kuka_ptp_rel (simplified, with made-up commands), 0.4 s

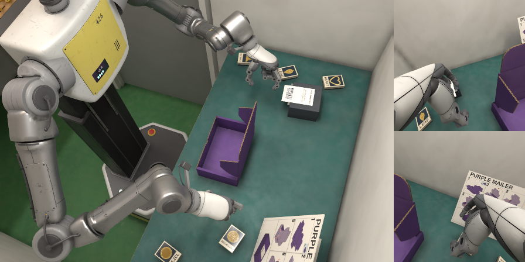R joints 19 50 -30 124 35 -67 61, 594 -233 191, 1 34 -94, 100 -1 1, 42, tips 12 11 130, 16 91 132, 7 47 80, -11 43 71. L joints 13 29 -20 128 21 -84 53, 572 206 190, 5 -34 -94, -99 -12 -1, 43, tips 12 -10 130, 16 -91 132, 7 -47 80, -11 -43 71. Torso joints 837. Base. Camera 752 -485 1188, -29 39 -87, 91 38 -13

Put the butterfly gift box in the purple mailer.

R: PTP_REL {A1 0.54, A2 -0.31, A3 -0.27, A4 -1.01, A5 0.30, A6 0.17, A7 -0.34}
R: GRIP(42.5)
L: PTP_REL {A1 0.41, A2 -0.08, A3 -0.02, A4 -1.01, A5 0.28, A6 0.35, A7 -0.18}
L: GRIP(43.3)
SET_base({forward -0.1, left -0.4, turn_left -0.01})
